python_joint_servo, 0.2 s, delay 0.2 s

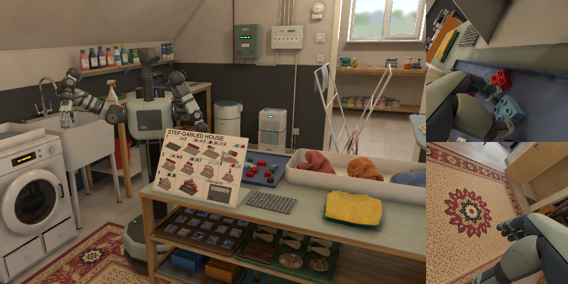R joints 170 59 50 103 83 -19 -52, 436 -356 290, 0 0 -100, 100 0 0, 81, tips 13 -10 103, 18 89 104, 3 90 105, -11 90 102. L joints 143 -10 -23 127 -7 13 25, 465 330 36, -1 0 -100, -85 -53 1, 26, tips 13 -19 104, 20 -57 105, 5 -58 105, -8 -36 47. Torso joints 646. Base. Camera 2085 174 701, -94 10 -31, 11 99 -2
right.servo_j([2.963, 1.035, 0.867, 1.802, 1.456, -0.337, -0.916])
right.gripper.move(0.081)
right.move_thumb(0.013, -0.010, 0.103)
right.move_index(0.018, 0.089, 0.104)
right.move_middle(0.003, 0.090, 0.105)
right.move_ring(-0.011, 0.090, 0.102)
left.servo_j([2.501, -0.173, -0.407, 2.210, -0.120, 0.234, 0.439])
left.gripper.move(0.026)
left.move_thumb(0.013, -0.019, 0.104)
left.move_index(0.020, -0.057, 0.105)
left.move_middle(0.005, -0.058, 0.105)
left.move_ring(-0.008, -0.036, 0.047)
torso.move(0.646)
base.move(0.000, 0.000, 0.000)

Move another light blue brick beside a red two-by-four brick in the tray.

left.servo_j([2.464, -0.165, -0.400, 2.205, -0.111, 0.269, 0.450])
left.gripper.move(0.011)
left.move_thumb(0.015, -0.039, 0.099)
left.move_index(0.019, -0.047, 0.102)
left.move_middle(0.005, -0.048, 0.101)
base.move(0.000, 0.000, -0.001)
